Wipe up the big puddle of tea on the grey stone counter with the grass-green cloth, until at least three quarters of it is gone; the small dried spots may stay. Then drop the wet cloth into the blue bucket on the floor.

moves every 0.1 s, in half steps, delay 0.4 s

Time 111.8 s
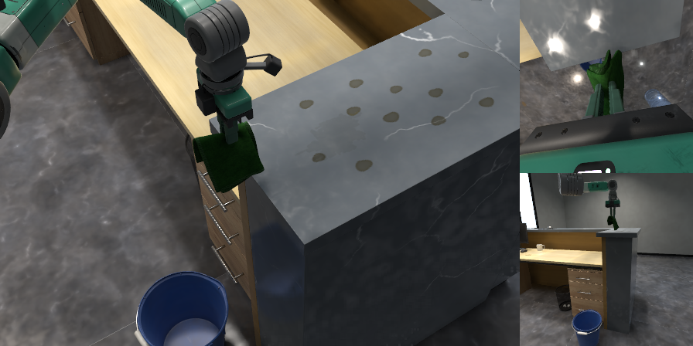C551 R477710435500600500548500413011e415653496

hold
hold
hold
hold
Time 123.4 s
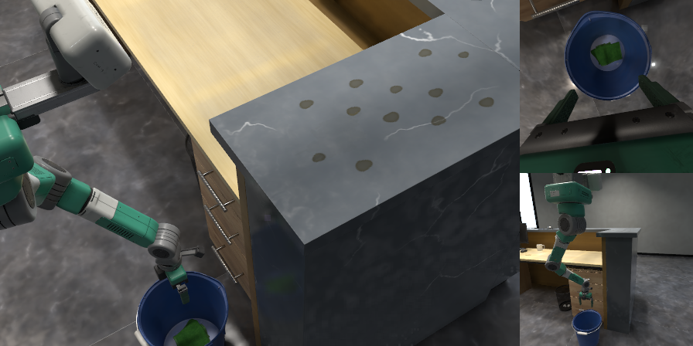C551 R425907473500600500549500413110e365786475

hold
hold
hold
hold
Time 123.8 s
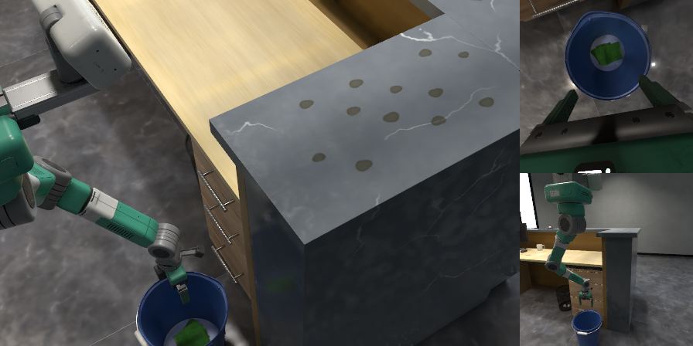C551 R425907473500600500549500413110e365786475

done
